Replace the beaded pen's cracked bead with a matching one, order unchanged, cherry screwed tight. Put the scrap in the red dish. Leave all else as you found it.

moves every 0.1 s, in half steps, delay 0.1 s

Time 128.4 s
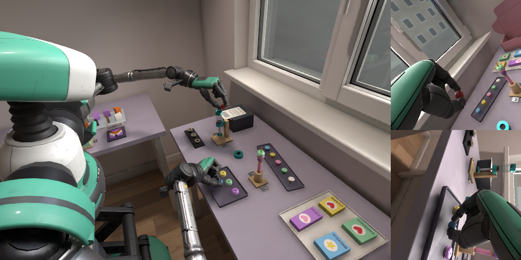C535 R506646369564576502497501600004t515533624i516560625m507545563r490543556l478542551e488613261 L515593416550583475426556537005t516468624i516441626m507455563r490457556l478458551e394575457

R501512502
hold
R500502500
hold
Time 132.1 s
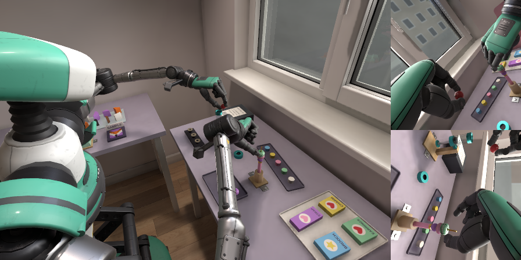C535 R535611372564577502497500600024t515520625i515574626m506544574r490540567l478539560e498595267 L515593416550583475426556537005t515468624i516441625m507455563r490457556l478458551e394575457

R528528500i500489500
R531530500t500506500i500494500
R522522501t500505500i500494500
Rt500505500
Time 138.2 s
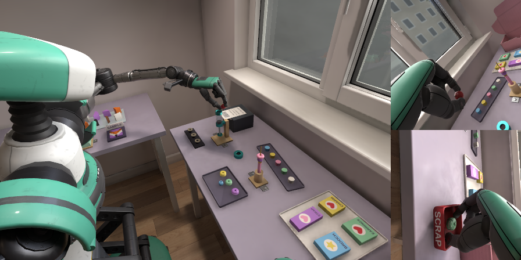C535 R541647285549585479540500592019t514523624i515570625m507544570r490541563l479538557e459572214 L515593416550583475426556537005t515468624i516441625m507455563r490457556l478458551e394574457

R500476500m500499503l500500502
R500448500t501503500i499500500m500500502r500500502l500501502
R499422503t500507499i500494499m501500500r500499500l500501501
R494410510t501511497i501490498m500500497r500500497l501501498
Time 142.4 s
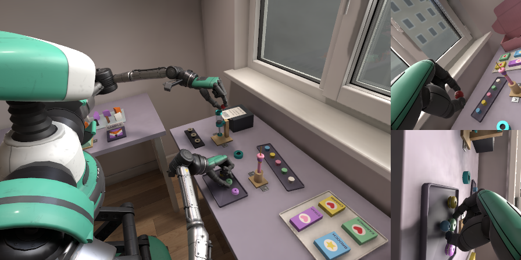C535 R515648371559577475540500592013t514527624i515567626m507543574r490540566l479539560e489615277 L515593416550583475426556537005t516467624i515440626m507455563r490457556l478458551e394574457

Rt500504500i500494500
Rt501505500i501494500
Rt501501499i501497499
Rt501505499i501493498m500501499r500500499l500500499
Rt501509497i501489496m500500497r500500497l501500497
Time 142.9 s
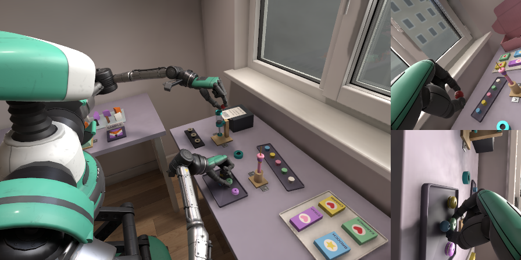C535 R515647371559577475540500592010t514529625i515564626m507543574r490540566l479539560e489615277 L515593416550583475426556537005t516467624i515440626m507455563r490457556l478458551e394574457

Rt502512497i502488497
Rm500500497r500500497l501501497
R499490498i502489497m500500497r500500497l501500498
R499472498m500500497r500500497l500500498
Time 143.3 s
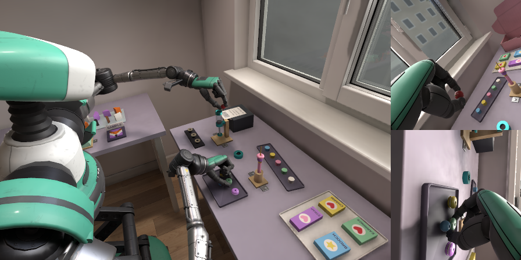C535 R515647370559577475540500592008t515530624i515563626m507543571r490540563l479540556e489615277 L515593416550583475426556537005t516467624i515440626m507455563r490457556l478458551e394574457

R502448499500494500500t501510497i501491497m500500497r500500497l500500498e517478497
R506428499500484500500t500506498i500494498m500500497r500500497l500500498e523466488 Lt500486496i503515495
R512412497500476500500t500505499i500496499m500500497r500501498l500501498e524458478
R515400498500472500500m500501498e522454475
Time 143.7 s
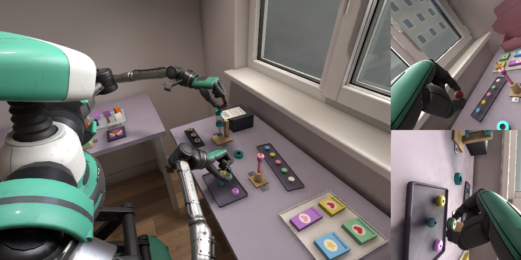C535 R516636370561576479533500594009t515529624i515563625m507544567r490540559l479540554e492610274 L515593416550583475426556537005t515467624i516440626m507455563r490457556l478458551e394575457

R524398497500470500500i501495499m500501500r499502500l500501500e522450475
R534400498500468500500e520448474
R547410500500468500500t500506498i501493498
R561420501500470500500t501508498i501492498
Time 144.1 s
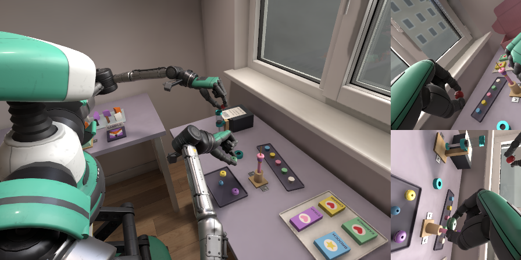C535 R520618371564577490515500599010t515529624i515564626m507544566r490542559l478541553e496602271 L515593416550583475426556537005t515467624i517441626m507455563r490457556l478458551e394575457

R570442500500476500500t501509498i501491498m500500499r500501498l500500499
R571466502500486500500t501510498i501490497m500500498l500500498
R563488504t501511498i502489497m500500497r500501498l500501498
R549500504500498500500t501511497i502488496
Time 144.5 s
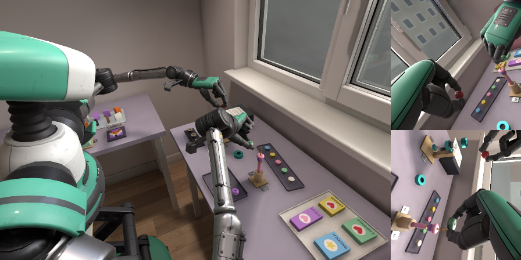C535 R534606371564576501498500600009t515530624i515563626m507544565r490542557l478541552e498595268 L515593416550583475426556537005t514467624i517441626m507455563r490457556l478458551e394574457

R532504502
R514502501t501508498i501492498r500500499
Rt501505499i501496499m499500501r500499500 Lt502485495i501514495
Rm499500502r500499501l501499501
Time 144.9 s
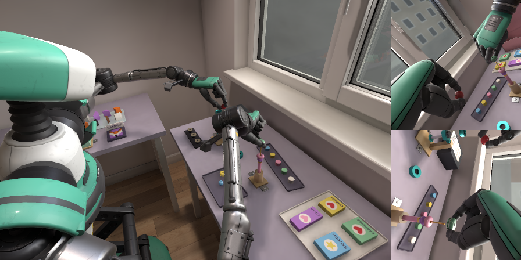C535 R541606372564577502497500600009t515530624i515563625m507544563r490543556l478542551e498594269 L515593416550583475426556537005t514467624i517441626m507455563r490457556l478458551e394574457

Rm500500503r500499502l501499502
Rr500500502
R501504497
R501506497
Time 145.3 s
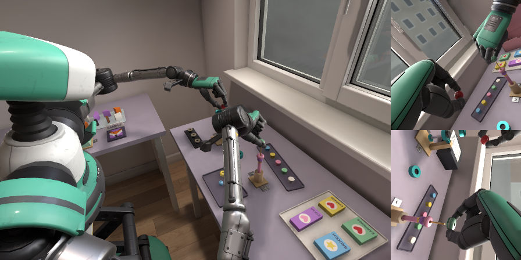C535 R541606372564576502497500600010t515530624i516564626m507544566r490542558l478541553e498594269 L515593416550583475426556537005t515467624i516440626m507455563r490457556l478458551e394574457

R501506497
R500506500
R500508500
R500510500
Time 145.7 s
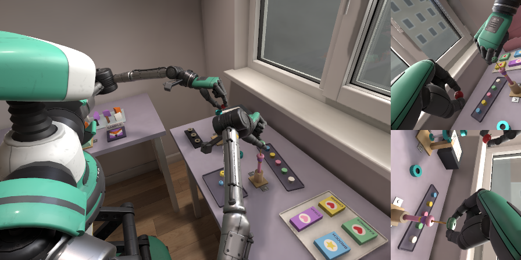C535 R541608372564576502497500600010t515530624i516564626m507544566r490542559l478541553e498595269 L515593416550583475426556537005t515467624i516440626m507455563r490457556l478458551e394574457

R499510498 Lt503486495
R499512498
R500510500
R500510500
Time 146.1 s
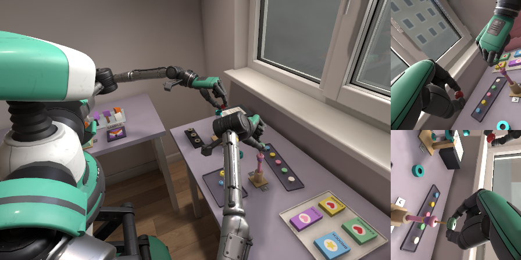C535 R541610371564577502497500600010t515529624i516564626m507544566r490542559l478541553e498596268 L515593416550583475426556537005t516467624i516441626m507455563r490457556l478458551e394574457

R500510500
R500512500
R500512500
R500512500
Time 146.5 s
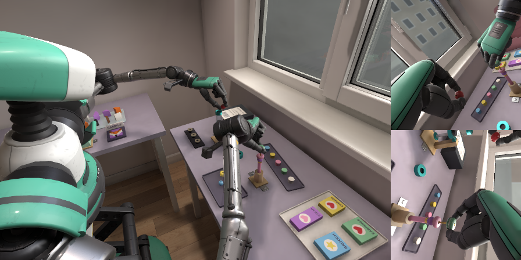C535 R541612371564576502497500600010t515529624i516563625m507544566r490542559l478541553e497597268 L515593416550583475426556537005t516467624i516441626m507455563r490457556l478458551e394574457

R500510500
R500510500
R500510500
R500510500
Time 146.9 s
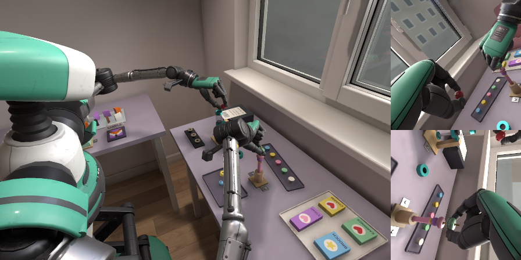C535 R541615371564577501497500600010t515529624i516563625m507544566r490542559l478541553e497598268 L515593416550583475426556537005t516467624i516441626m507455563r490457556l478458551e394574457

R500510500
R498508501
hold
Lt500486496
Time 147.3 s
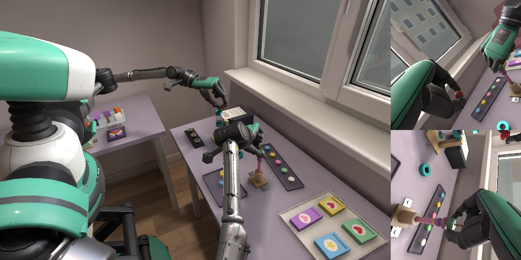C535 R541617371564576501497500600010t515529624i516563625m507544566r490542559l478541553e496599268 L515593416550583475426556537005t516467624i516441626m507455563r490457556l478458551e394574457

R500500500
hold
Rt501503499i500498499
R500496500t501500500i500500501
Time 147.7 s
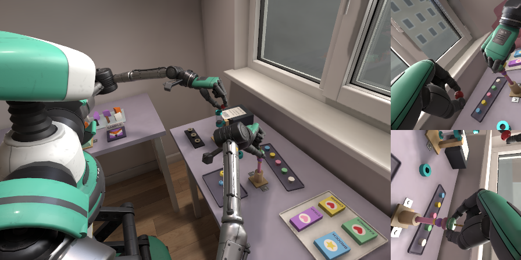C535 R541617371564576502497500600010t515529625i516563625m507544566r490542559l478541553e496599268 L515593416550583475426556537005t515468624i516441626m507455563r490457556l478458551e394574457

Rt500499500i500501500
R500494500t500498500i500502500
R490486499t500498500i500502499
R474468499t500497500i500503500
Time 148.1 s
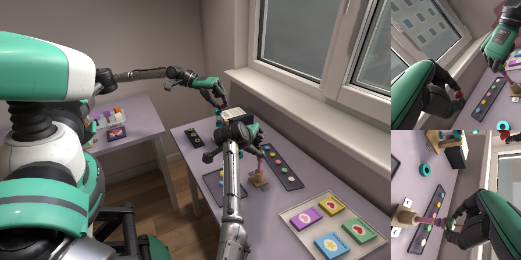C535 R541616371564576502497500600013t515527625i516565626m507544566r490542559l478541553e497598268 L515593416550583475426556537005t515468624i516441626m507455563r490457556l478458551e394574457

R450468497t500497500i500504500
R424484494m500499504r500498503l500499502
R407516493t500499500i499502500m500499505r500499505l500498503e494512485
R404546492m500500506l500499502e488524484
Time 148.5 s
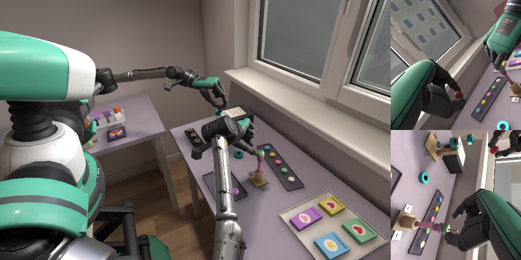C535 R530612371565576502497500600017t515524625i516569625m507544568r490541560l478540554e496599266 L515593416550583475426556537005t515468624i516441626m507455563r490457556l478458551e394574457

R410570493m499500504r500500504l500500502e482536485
R420582494r500500502
R432586496m500500502r500500502l501500502
R450584497501500502500r500500501
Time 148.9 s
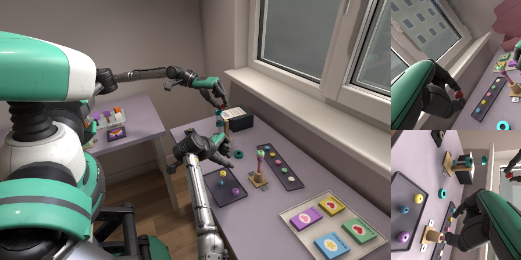C535 R512626370565576502497500600018t515524625i515570625m506543573r490541565l478540557e492607263 L515592416550583475426556537005t515468624i516441626m507455563r490457556l478458551e394574457

R467572499m500500501l500500502
R483558499l500500502
R495538499
R500518500
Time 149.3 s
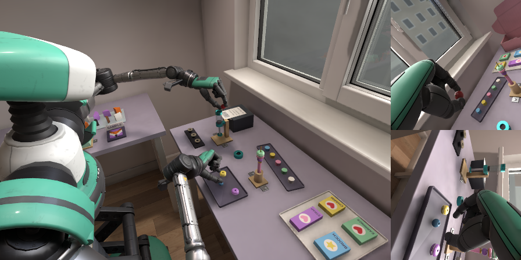C535 R506640369564577502497500600018t515524625i515570625m506543574r490541566l478539559e488612261 L515593416550583475426556537005t515468624i516441626m507455563r490457556l478458551e394574457

R500504500
hold
hold
R505512501
R510526506
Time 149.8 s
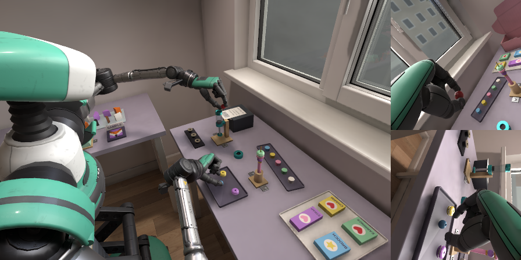C535 R506641369564577502497500600018t515524625i515570625m506543574r490541566l478539560e487613261 L515593416550583475426556537005t515468624i516441626m507455563r490457556l478458551e394574457

R508530505
R503522501
R500514500
R500508500
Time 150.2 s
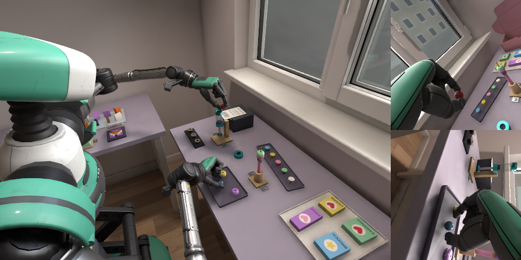C535 R507647370564577502497500600018t515524625i515570625m506543574r490541566l478539560e486614261 L515593416550583475426556537005t515468624i516441626m507455563r490457556l478458551e394574457

R500504500
hold
Rt501501500
hold
Rt501504500i500497500
Rt501506500i500495500
Rt501506500i500494500
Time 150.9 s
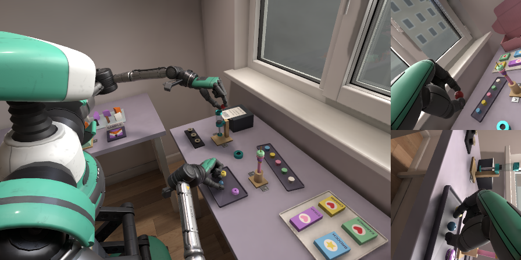C535 R507648370564577502497500600017t514524625i515570626m506543574r490541566l478539560e486615261 L515593416550583475426556537005t515468624i516441626m507455563r490457556l478458551e394574457

Rt501506500i501494500
Rt501505500i501494500
Rt501505500i501493500
Rt501505500i501492500
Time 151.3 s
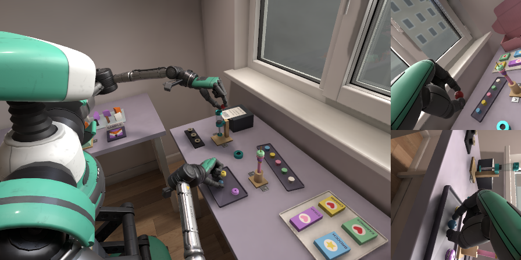C535 R507647370564577502497500600008t514531625i515564626m506543574r490541566l478539560e486615261 L515593416550583475426556537005t515468624i516441626m507455563r490457556l478458551e394574457

hold
Rt501505498i501493497
Rt501509497i502489496m500500497r500500498l501500498
R502498499t501513496i502486495r500500497
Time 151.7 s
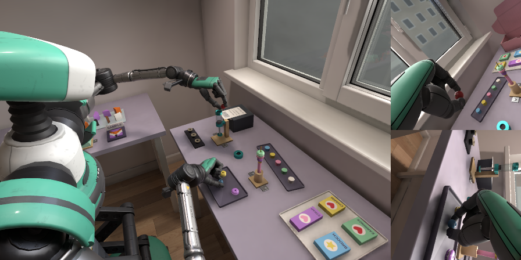C535 R507647370564577502497500600005t515533625i515561627m506543574r490541566l478539560e486615261 L515593416550583475426556537005t515468624i516441626m507455563r490457556l478458551e394574457

R499482498i502488496m500500497l501500497
R502460499t501512497i502489497m500500497r500500497e515482505
R506434499t501508498i501493498m500500497r500500497l500500498e523470507
R510414501t501507498i501494498m500500497l500500498
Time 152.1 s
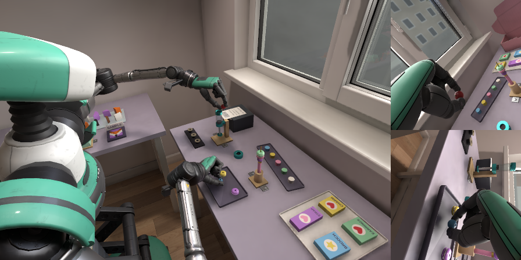C535 R507644370564577502497500600004t515533625i516560626m506544571r490541563l479540557e487613262 L515593416550583475426556537005t515468624i516441626m507455563r490457556l478458551e394575457

R517398501m500500497r500501497l500500498
R525392504r500501498l500501498
R543398502
R563410504
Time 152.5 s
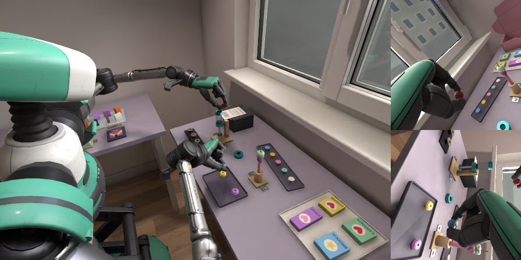C535 R512622370564577502497500600004t515533625i516560626m506544567r490541559l479540554e494603265 L515592416550583475426556537005t515468624i516441626m507455563r490457556l478458551e394575457

R579424504
R589438505t500508498i501492498
R589460505t500509497m500500499r500501499
R580480506t500510497i501490497m500501498l500501499
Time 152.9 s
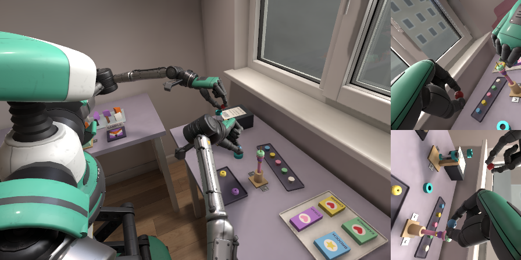C535 R528607371564577502497500600004t515533625i516561626m506544567r490541559l479541553e498596268 L515593416550583475426556537005t515468624i516441626m507455563r490457556l478458551e394575457

R565496503t501511497i502489497m500501498r500501498l500501498
R546500503t501512496i502487496m500501498
R524502502m500500498r499501498
Rt501509497i501491497l500500499
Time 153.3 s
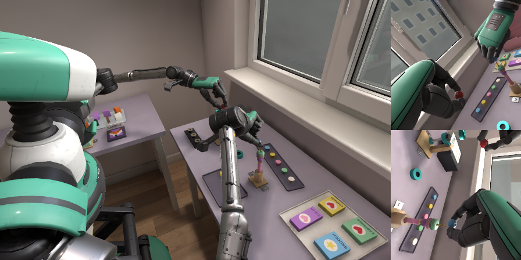C535 R541606372564577502497500600004t515534624i516560626m506545564r490542557l478542552e498595270 L515593416550583475426556537005t515468624i516441626m507455563r490457556l478458551e394575457

Rt501506498i501494498r499500500l501500500
Rm500500502r500499502l501499501
Rl501499502
R501502497m500499503
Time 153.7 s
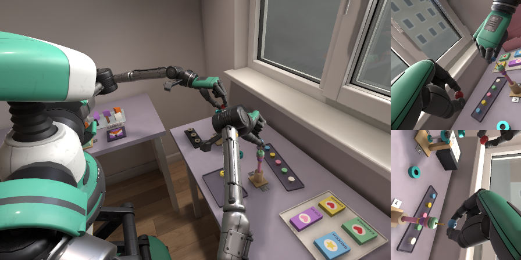C535 R541606372564577502497500600005t515533624i516561626m507545565r490542558l479541552e498595270 L515593416550583475426556537005t515468624i516441626m507455563r490457556l478458551e394575457

R501504497
R500506496e500496493
R500506496
R501506497
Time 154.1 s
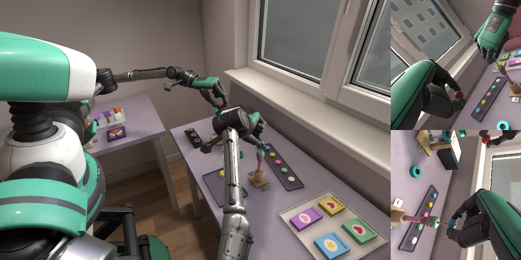C535 R541607371564577502497500600004t515533624i516561626m507544566r490542558l479541553e498595269 L515593416550583475426556537005t515468624i516441626m507455563r490457556l478458551e394575457

R500510500
R500512500
R500512500
R500510500
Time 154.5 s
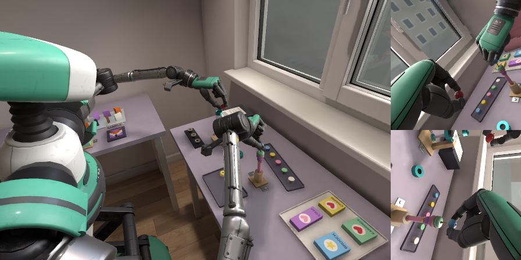C535 R541610371564577502497500600004t515533624i516560626m507544566r490542558l479541553e498596268 L515593416550583475426556537005t515468624i516441626m507455563r490457556l478458551e394575457

R500510500
R500510500
R498510501
R497510499
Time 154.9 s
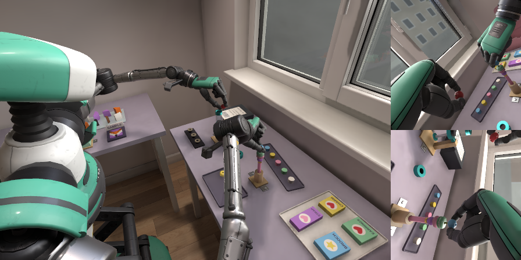C535 R541612371564577502497500600004t515533624i516560626m507544566r490542558l479541553e497597268 L515593416550583475426556537005t515468624i516441626m507455563r490457556l478458551e394575457

R497510499
R500508500
hold
hold
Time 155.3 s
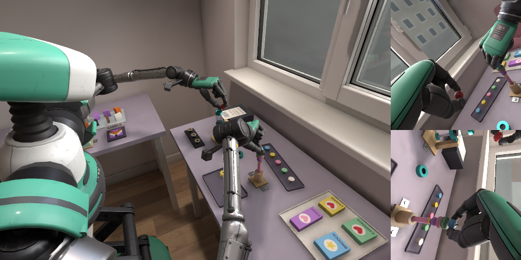C535 R541613371564577502497500600004t515533624i516560626m507544566r490542558l479541553e497598267 L515593416550583475426556537005t515468624i516441626m507455563r490457556l478458551e394575457

hold
hold
Rt500507499r500500501l500500501 L502498496501500502500
R500498500t500503499i500497499 L514498477509504507500
R500496500t501500500i500501500r500500499l500500499 L527500456520510514500e557478494
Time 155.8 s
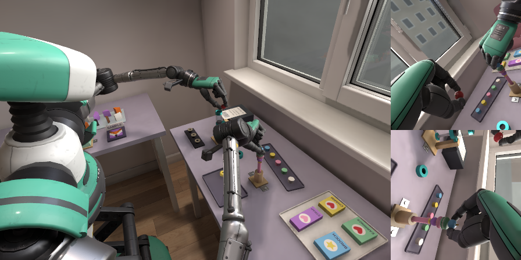C535 R541613371564577502497500600004t514533624i516560626m507544566r490542559l478541554e497598267 L516592415549583476425555537005t515468624i516441626m507455563r490457556l478458551e394575457

R500494500t501499500r500500499l500500499 L541500436528514520500
R496494498t500499500i500502500 L548498425532518523500
R475492496t500498500i500502500 L550500416536518525500
R451490492500500496500t500497500i500503500 L549500415538518524500e617454446
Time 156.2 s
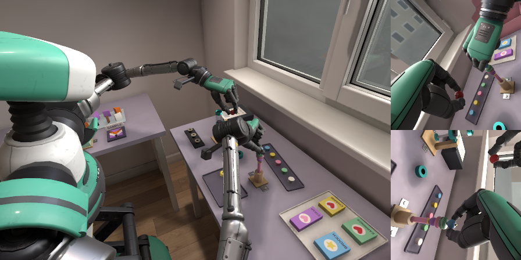C535 R540613371564577502497500600007t515531625i516562626m507544567r490542558l478541553e497597268 L524593402534593488424535555005t515468624i516441626m507455563r490457556l478458551e411570454

R442486485499500482500t500491500i499509500m500500502r500500502l501500502 L549500415538518524500
R448486480500500469500t500487500i499514500m500498504l500500503 L550502416536518525500t502486496
R459488478502500464500t500483500i499517500m500498504r500497504l500499503 L546510421535518523500
R470492481502500468500t500485500i500514500m500499503r500498504l500500503 L541520429530516519500
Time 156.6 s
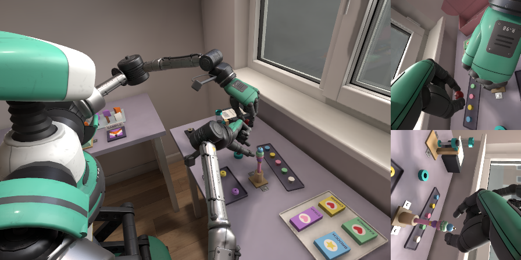C535 R529609368577564502497500600027t515518625i515577626m507542570r490541561l478540555e495599262 L535594385514598512429501571005t515468624i516441626m507455563r490457556l478458551e440560436

R477492486500500477500m500501504 L533528443523512514500
R482494490499500482500r500500502l501500502 L526530454515508510500e546494437
R490496494t500499500r500500502 L520528467510506506500
R496498498500500496500 L513524476507504503500
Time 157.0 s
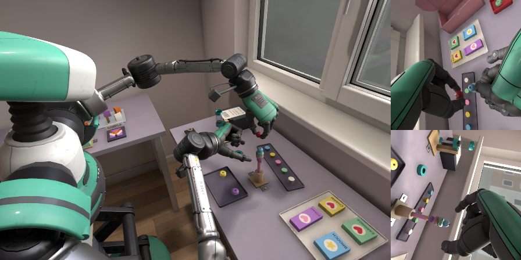C535 R526608365584554503497500600041t515508625i515585626m507543574r490540564l478540558e494600259 L540600376507597523434487574005t515468624i516441626m507455563r490457556l478458551e449558424

Rl500499501 L506514487504502502500
Rr500501501
hold
hold
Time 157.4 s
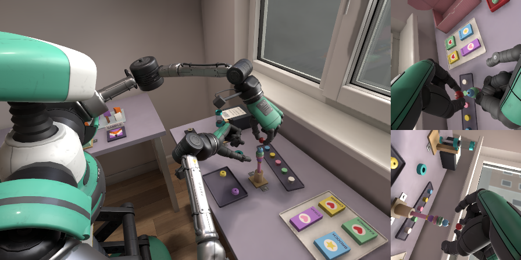C535 R526608365585553502497500600041t515508625i515585626m507543574r490540566l478539559e494600259 L541602373506596526436484575005t515468624i516441626m507455563r490457556l478458551e452559420

Rl501500501 L500500500
hold
hold
L500500500
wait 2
L499502498
L499506498
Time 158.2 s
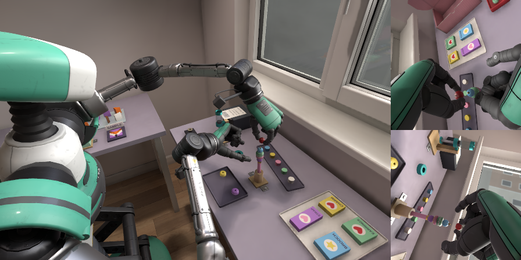C535 R526608365585553502497500600041t515508625i515585626m507543574r490540566l479539560e494600259 L542603373506596526436484575005t515468624i516441626m507455563r490457556l478458551e452559420

L498508497
L496508498
L496508498
L496508498
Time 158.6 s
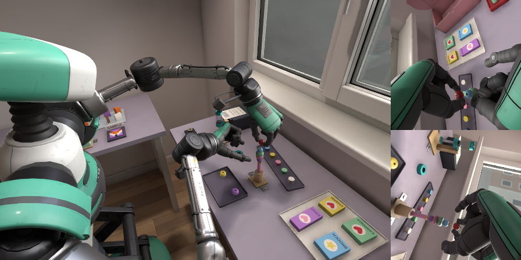C535 R526608365585553503497500600041t515508625i515585626m507543574r490540566l479539560e494600259 L541604373506596526436484575005t515468624i516441626m507455563r490457556l478458551e452560420

L498506497
L499504498
L500504500
L498504501
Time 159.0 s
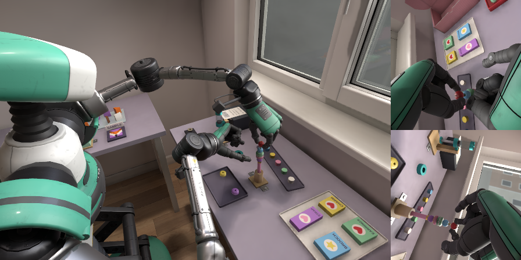C535 R526608365585553503497500600041t515508625i515585626m507543574r490540566l479539560e494600259 L541605373506596526436484575005t515468624i516441626m507455563r490457556l478458551e452560420

hold
L499502498
L500502500
L500504500
